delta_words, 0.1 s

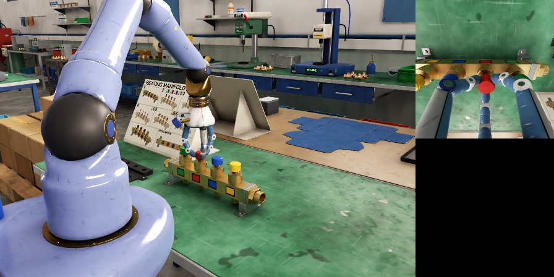R -32 381 1065, 0 100 0, -27 0 96, 24, tips 0 -17 145, 18 11 145, -19 12 145. Base. Camera 506, -1 30 95, 100 3 0

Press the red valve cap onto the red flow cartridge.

R down 3 close 15t500525485i466480473m535481473 B500500500
